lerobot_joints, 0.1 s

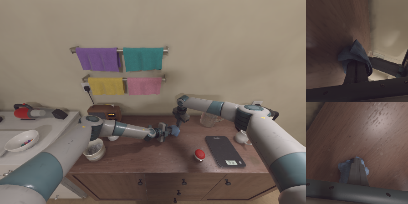R joints 79 28 -97 73 84 -75 104, 711 -206 148, 0 0 -100, -85 -53 0, 0. L joints 71 12 -113 82 -27 -18 -141, 691 -174 142, 49 -77 -41, 49 -14 86, 3. Torso joints 751. Base. Head 0 35. Camera 145 -1 801, 82 0 -58, 0 -100 0
{"right_j1.pos": 79.3, "right_j2.pos": 28.5, "right_j3.pos": -97.1, "right_j4.pos": 72.9, "right_j5.pos": 84.0, "right_j6.pos": -75.4, "right_j7.pos": 103.6, "right_grip.pos": 0, "left_j1.pos": 70.8, "left_j2.pos": 12.4, "left_j3.pos": -113.4, "left_j4.pos": 81.6, "left_j5.pos": -27.3, "left_j6.pos": -18.4, "left_j7.pos": -140.9, "left_grip.pos": 2, "t1.pos": 750.6, "forward.pos": 0.0, "left.pos": 0.0, "turn_left.pos": 0.0, "pan.pos": 0.0, "tilt.pos": 34.9}

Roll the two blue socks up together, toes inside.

{"right_j1.pos": 79.0, "right_j2.pos": 28.4, "right_j3.pos": -97.1, "right_j4.pos": 72.9, "right_j5.pos": 84.0, "right_j6.pos": -75.2, "right_j7.pos": 103.6, "right_grip.pos": 3, "left_j1.pos": 70.5, "left_j2.pos": 12.4, "left_j3.pos": -112.9, "left_j4.pos": 81.4, "left_j5.pos": -27.7, "left_j6.pos": -18.4, "left_j7.pos": -140.9, "left_grip.pos": 3, "t1.pos": 750.6, "forward.pos": -0.1, "left.pos": 0.1, "turn_left.pos": 0.0, "pan.pos": -0.1, "tilt.pos": 34.9}
